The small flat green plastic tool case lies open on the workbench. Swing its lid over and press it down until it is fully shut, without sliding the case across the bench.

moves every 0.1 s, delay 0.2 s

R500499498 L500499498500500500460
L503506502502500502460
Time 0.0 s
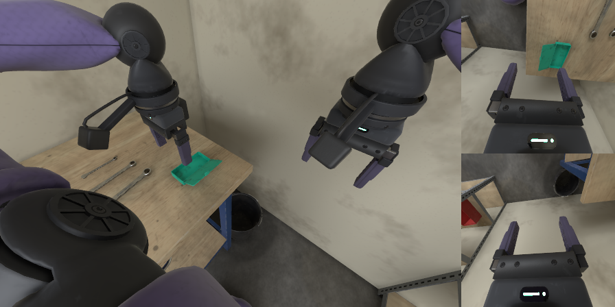C545 R542555294500600500423500564068e572518247 L476562310500600500423500564068e426513284

R500500498 L508517508505500506460
L512524512508500509472
L513526514509500510500
L513526515510500510500e535488526
L515529517511500512500e550478526
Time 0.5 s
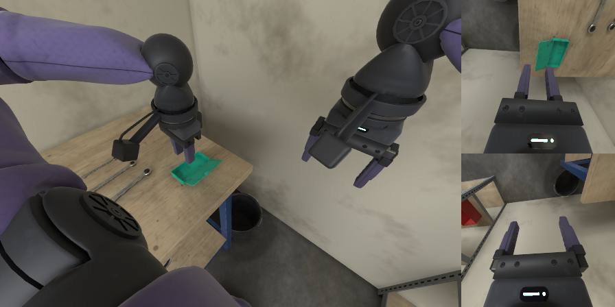C545 R542555294500600500423500564068e572518247 L479571315490599508423487563025e430515292

L518534519512501513500e564484529
L520536520512501513500e567502529
L520535519512501513500e559520527
L517530516510501510500e545528520
L512523511508501507500e532524512
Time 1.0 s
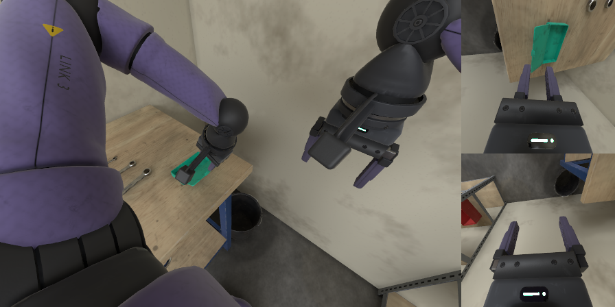C545 R542555294500600500423500564068e572518247 L488589326465590527431456557025e458509307

L506512505505501504500e518515506
hold
hold
hold
hold
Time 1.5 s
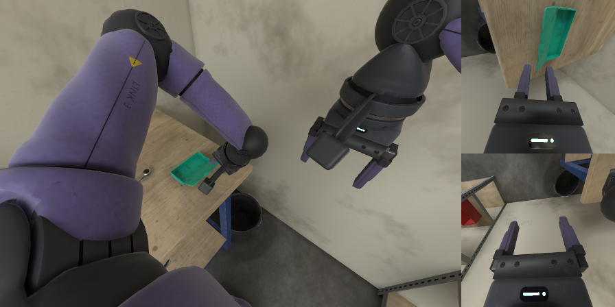C545 R541555294500600500423500564068e572518247 L492597330457583536437444553025e473519313

hold
L501499498
L501498497
hold
hold
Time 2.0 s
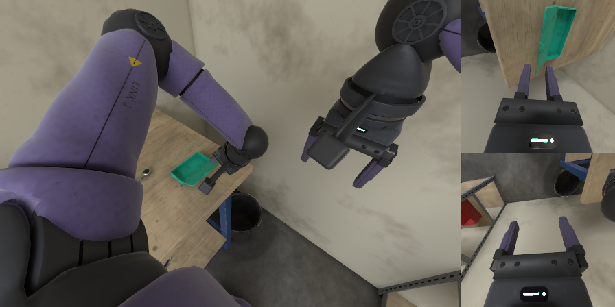C545 R541555294500600500423500564068e572518247 L493597330457583536436444553025e473519313

hold
L494511503
L488522508500499500500
L485522510
L486517510
L488504508
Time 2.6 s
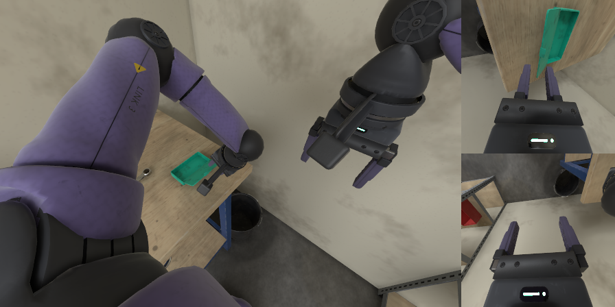C545 R541555294500600500423500564068e572518247 L490602332457583536436444553025e473522314

L490491506
L489484508499500498500
L486482510496500496500
L484486511493500492500
L482492512491500489500
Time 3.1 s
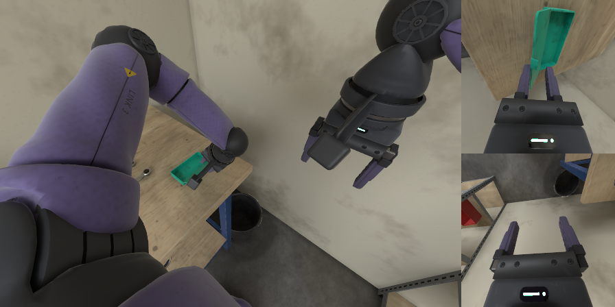C545 R542555294500600500423500564068e572518247 L483603338458584535435445553025e466522314

L482500513490500488500
L484507512490500487500
L485511511489500486500
L486511510489500486500
L487512507489500487500
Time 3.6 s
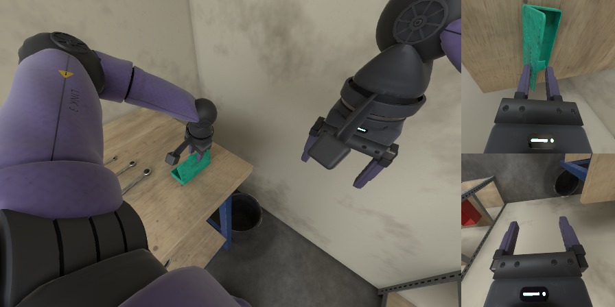C545 R542555294500600500423500564068e572518247 L475601345477596519426471561025e447525309

L489513506490500488500
L491512505494501493500
L493509504499501498500e510504506
L495508502e511501506
L496507501e511500505
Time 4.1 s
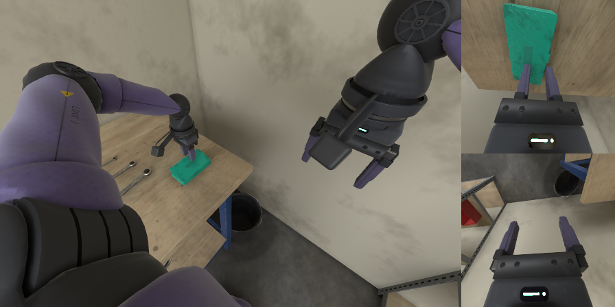C545 R542555294500600500423500564068e573518247 L468609351500600500423500564025e444532308

L498507499
L499506498
L500505497
hold
hold
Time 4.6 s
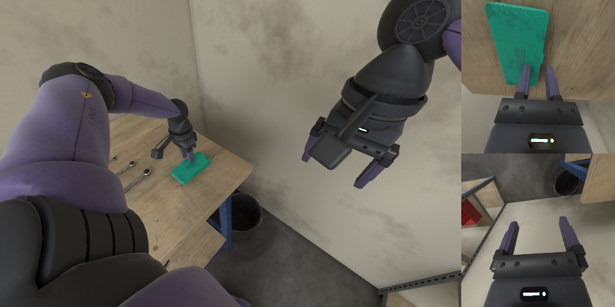C545 R542555294500600500423500564068e572518247 L466613353500600500423500564024e447532311

hold
L499491497
L500477497500500500540
L505462494500499500540
L509454488500500501540e490481491
